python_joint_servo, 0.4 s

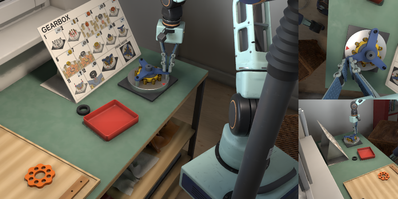R joints 38 38 29 94 -21 54 -134, 531 -163 90, 0 0 -100, 75 67 0, 8. Torso joints 272. Base. Camera -346 660 903, 59 -50 -63, -62 -78 4
arm.servo_j([0.672, 0.661, 0.498, 1.641, -0.371, 0.937, -2.338])
arm.gripper.move(0.008)
torso.move(0.272)
base.move(0.000, 0.000, 0.000)

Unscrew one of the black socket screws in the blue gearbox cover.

arm.servo_j([0.670, 0.659, 0.496, 1.644, -0.369, 0.936, -2.330])
arm.gripper.move(0.023)
